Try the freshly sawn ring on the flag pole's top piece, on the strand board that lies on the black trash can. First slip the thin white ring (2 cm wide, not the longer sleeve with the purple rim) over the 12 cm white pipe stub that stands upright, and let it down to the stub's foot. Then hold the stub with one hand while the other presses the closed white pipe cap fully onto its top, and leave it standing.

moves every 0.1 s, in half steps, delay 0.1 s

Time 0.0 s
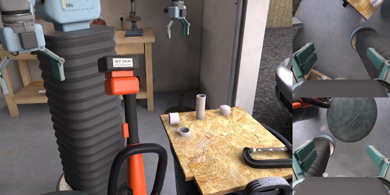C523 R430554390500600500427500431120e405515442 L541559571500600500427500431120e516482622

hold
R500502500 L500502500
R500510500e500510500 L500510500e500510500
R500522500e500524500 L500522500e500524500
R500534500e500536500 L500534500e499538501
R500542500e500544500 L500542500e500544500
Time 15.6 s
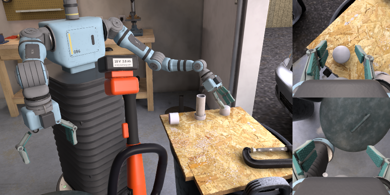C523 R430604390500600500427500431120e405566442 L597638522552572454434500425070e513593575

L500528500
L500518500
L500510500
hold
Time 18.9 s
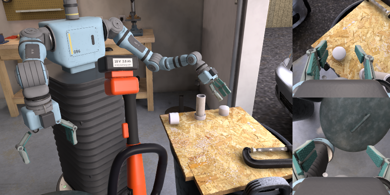C523 R430604390500600500427500431120e405566442 L593626522556571457439500421070e511596579

L506514503
L501504501
hold
hold
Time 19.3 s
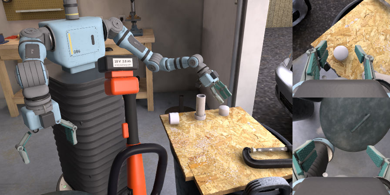C523 R430604390500600500427500431120e405566442 L593628523556572458440500420070e511596579

L507514496500498500500
L514528491
L511538491
L506540494
L501540499
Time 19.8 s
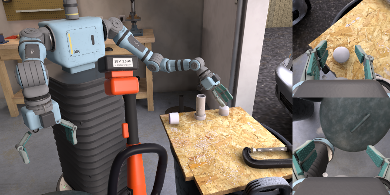C523 R430604390500600500427500431120e405566442 L596636521556572459441500420070e511595575

L500536500
L500530500
L500520500
L500510500
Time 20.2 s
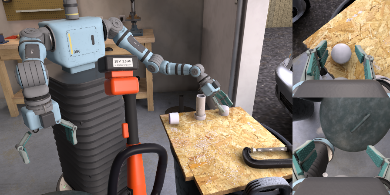C523 R430604391500600500427500431120e405566442 L596642521556572459441500420070e511596573

hold
hold
L499498501500500500472
hold
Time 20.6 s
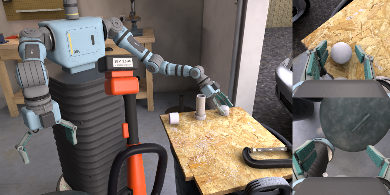C523 R430604391500600500427500431120e405566442 L596642521556572459441500419070e510596573

L500500500
hold
hold
hold
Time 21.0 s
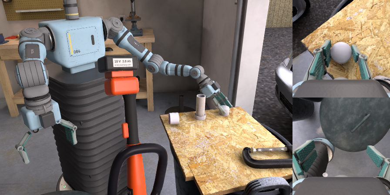C523 R430604391500600500427500431120e405566442 L596642521556572459441500420050e511596573

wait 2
L500474500
L497446500
L493418499499500499500
L486404497497500497500
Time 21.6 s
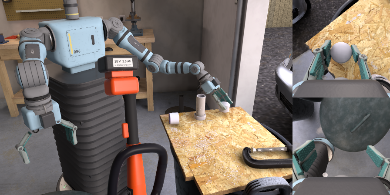C523 R430604390500600500427500431120e405566442 L595630521557571459441500419050e511596576

L473400496496500496500
L462398493496500493500
L450406491494502492500
L439412488490502490500
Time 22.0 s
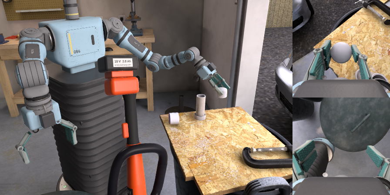C523 R430604391500600500427500431120e405566442 L588612520560567457441501419050e511596581

L425428485490502490500
L415448484490502490500
L408482482490502487500
L411514482490502487500
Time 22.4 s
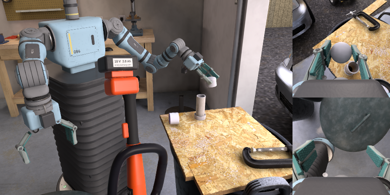C523 R430604391500600500427500431120e405566442 L570601517566559453441501419050e505602585

L439536488491502492500
L470544493494500494500
L489532497
L497512500
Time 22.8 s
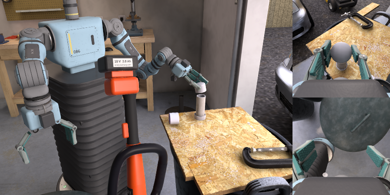C523 R430604391500600500427500431120e405566442 L562608515569553450441500419050e494610587

hold
hold
L499510501499502501500
L500518500
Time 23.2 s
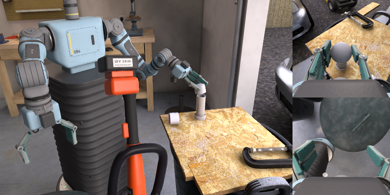C523 R430604390500600500427500431120e405566442 L562609515568553450441500419050e494610587

L500516500
L501510499
L504504496501500501500
L507500493503500506500
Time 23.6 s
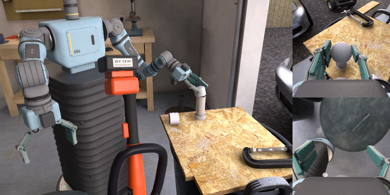C523 R430604391500600500427500431120e405566442 L562612515568554449440499420050e493610587

L508500494509500511500
L507504496513500518500
L507506496516500521500
L506506494516500521500
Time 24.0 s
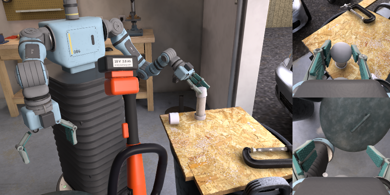C523 R430604391500600500427500431120e405566442 L564612513560567455440499420050e498607581

L503506497510500513500
L501506499503500506500
hold
hold
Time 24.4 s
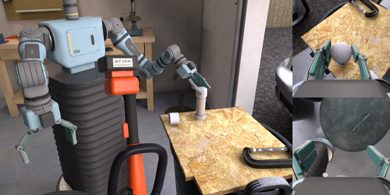C523 R430604391500600500427500431120e405566442 L564612513557570457441499420050e501605577

L496500504491500489500
L490496507483502478500
L489496509480512478500
L493498507484520482500
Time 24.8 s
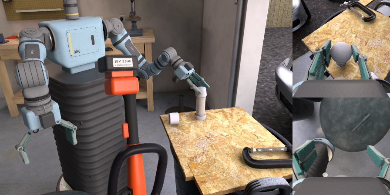C523 R430604390500600500427500431120e405566442 L562612514563558448437499423050e497608586

L499500501490522490500
L506500497499520499500
L508502494509512508500
L507504493514504514500
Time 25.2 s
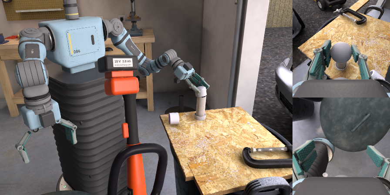C523 R430604391500600500427500431120e405566442 L563612514557558441428499430050e500605592

L504506493519500518500
L504504496519500518500
L501504499511500511500
L501504499
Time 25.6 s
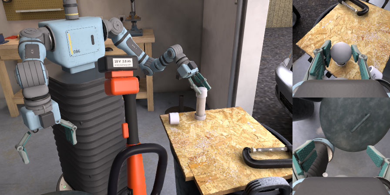C523 R430604390500600500427500431120e405566442 L564612513549570448428499430050e504603584

hold
hold
L497500506490500490500
L493496510481502482500
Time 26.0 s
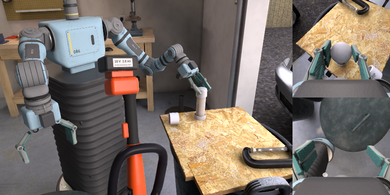C523 R430604390500600500427500431120e405566442 L564612513551567447428499430050e503603586

L492494511477510480500
L493496507481520485500
L499498501489524492500
L504500496499520499500
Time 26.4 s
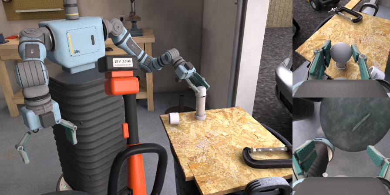C523 R430604391500600500427500431120e405566442 L563612515549555432420499441050e501602599

L506502494509510506500
L504502493517504511500
L504504493521500515500
L503506494521500515500
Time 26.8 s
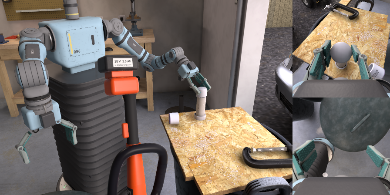C523 R430604390500600500427500431120e405566442 L564613513543564437418499443050e505600593

L501502496516500510500
hold
L500500500
hold
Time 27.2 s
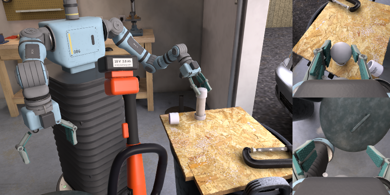C523 R430604391500600500427500431120e405566442 L564613513540570441418499443050e507600587

hold
L499506501501500501500
L499512501503500503500
L499518501503500503500
L499520501
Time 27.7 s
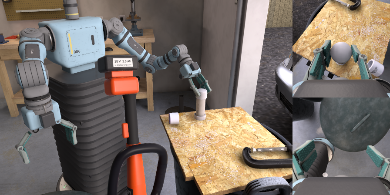C523 R430604390500600500427500431120e405566442 L564616513539572442418499443050e506601587

L499522501
L499522501
hold
L500504500
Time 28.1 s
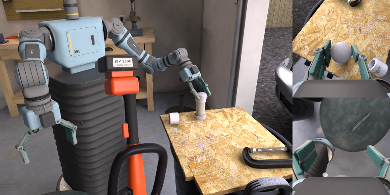C523 R430604391500600500427500431120e405566442 L564620513539572442418499443050e505602587

hold
hold
L500498500500500500520
hold
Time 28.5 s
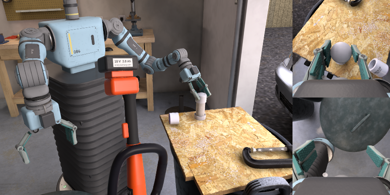C523 R430604390500600500427500431120e405566442 L564620513539572443418499443054e505602587

hold
hold
L500502500
L499518501499498499500
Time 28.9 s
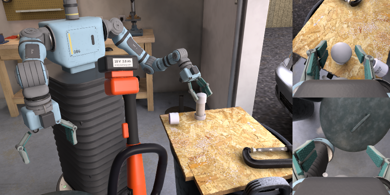C523 R430604391500600500427500431120e405566442 L564620513539572443418499443070e505602587

L500536503496496496500
L500550503493494493500
L500560503493494493500
L500564503493494493500
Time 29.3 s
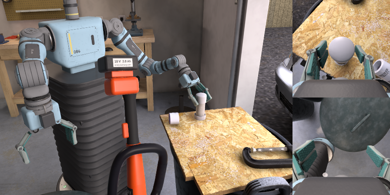C523 R430604391500600500427500431120e405566442 L564631513544568441420500440070e499606589

L500562503491494494500
L500546503494496494500
L497532503
L499516501499498499500
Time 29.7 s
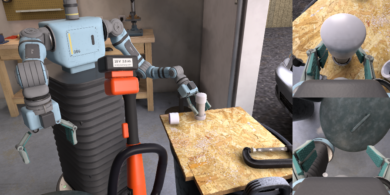C523 R430604390500600500427500431120e405566442 L564640514547564440421500438070e494609590

hold
hold
L500500500500500500460
hold
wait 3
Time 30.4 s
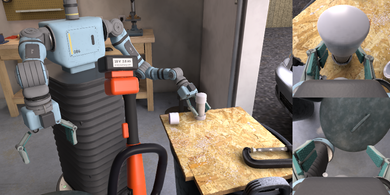C523 R430604391500600500427500431120e405566442 L564640514548564440422500438070e493610590

hold
hold
hold
L499500501
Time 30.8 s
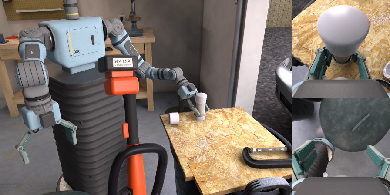C523 R430604390500600500427500431120e405566442 L564640514548564440422500438045e493610590

hold
hold
hold
hold
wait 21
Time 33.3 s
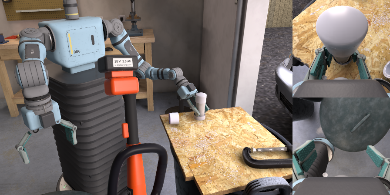C523 R430604390500600500427500431120e405566442 L564640514548564440422500438045e493610590

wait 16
L500500500
L500490500
L500480500
L500482500500500500500
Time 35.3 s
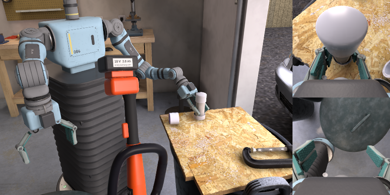C523 R430604390500600500427500431120e405566442 L564639514548564440422500438045e494609590

L500490500
hold
hold
hold
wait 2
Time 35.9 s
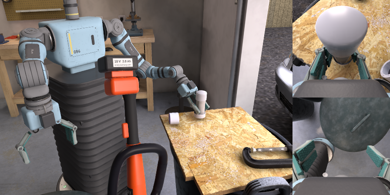C523 R430604390500600500427500431120e405566442 L564637514548564440422500438045e494609590

hold
hold
hold
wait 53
R508498497501496493460 L494478486500506500500
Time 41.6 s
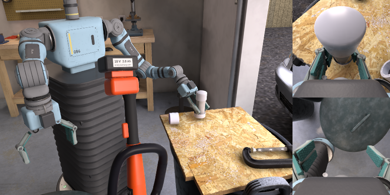C523 R430604390500600500428500431120e405566442 L564637514547564440421500438045e494609590

R518496496503492486460 L487458468500514500500
R527494496503488477460 L474452441501520499500
R534494497503486469460 L464454420500524500500
R537494505501484465460 L460458407500524500500
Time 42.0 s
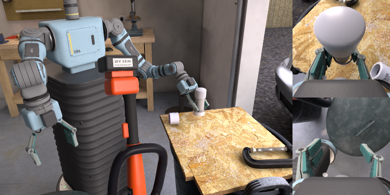C523 R436603390515599503434512426075e404564441 L559629503540564435415501448045e496609581

R537494514498484465460 L458464403500524500500
R534494531495484465460 L455476400500524500500
R533494546494484463460 L455486400500526500500
R533494563493484465477 L455500403500526500500
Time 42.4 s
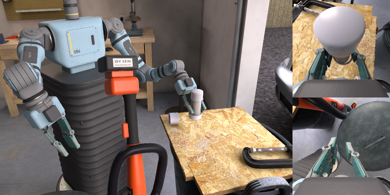C523 R444602396539592502448524418002e396575442 L551624481528565429407501464045e494607562

R532494576490484465500 L455514403499524499500
R535496585488484466500 L455526403499524499500
R538496590488484466500 L458532408500522500500
R545498594488484466500 L461540414500522500500
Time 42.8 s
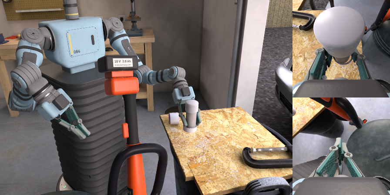C523 R451601412559581498462526411000e385591449 L542629460514565426402501482045e492601546

R549498593487484465500 L465544427499520499500
R559498591487484465500 L477542455499516499500
R566498587487486465500 L491536486501508499500
R577500579486486466500 L500530503
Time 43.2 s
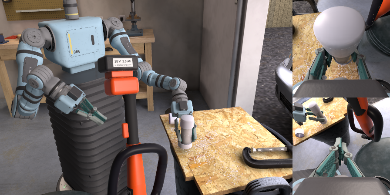C523 R462600430577564496476523406000e383603460 L536637450506565424400502493045e493594538

R586502573486486466500 L503522503500500500500
R592504560488486469500 L501512501
R597506550488486472500
R599508539488488475500
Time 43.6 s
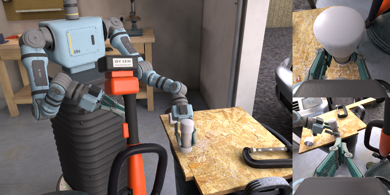C523 R484602444590544500492516402000e396611477 L537640450506565424400502493045e494593538

R605508530488490477500
R605510522490490482500
R605512516489492486500
R606514512489492489500
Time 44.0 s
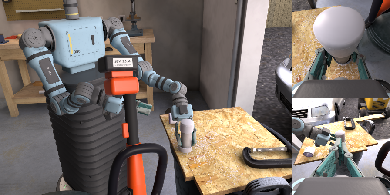C523 R504604448594533503500510401000e412609486 L537640450506565424400502493045e494593538

R605514508489492494500
R603516503489494497500
R600516501490494499500
R581514501492494500500
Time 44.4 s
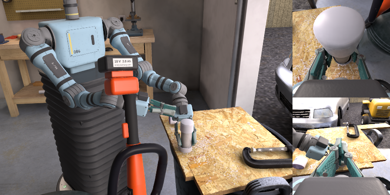C523 R526607449595530507506503400000e425598483 L537640450506565424400502493045e494593538

R559510499493496501500
R530504498
hold
hold
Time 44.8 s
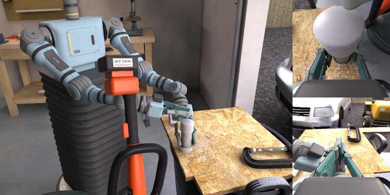C523 R534608449595531508508500400000e431591480 L537640450506565424400502493045e494593538

hold
R503510500
R506518500
R503518500
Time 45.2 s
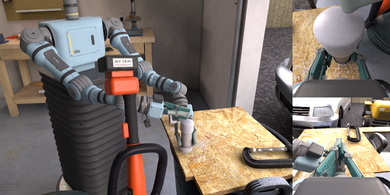C523 R535610449595531508508500400000e431590479 L537640450506565424400502493045e494593538

R500514500
R500512500
R500518500
R501522499
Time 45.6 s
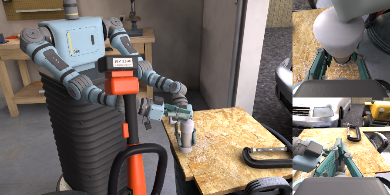C523 R535611449595530508508500400000e431590479 L537640450506565424400502493045e494593538

R501526499
hold
R501526499499502504500
hold
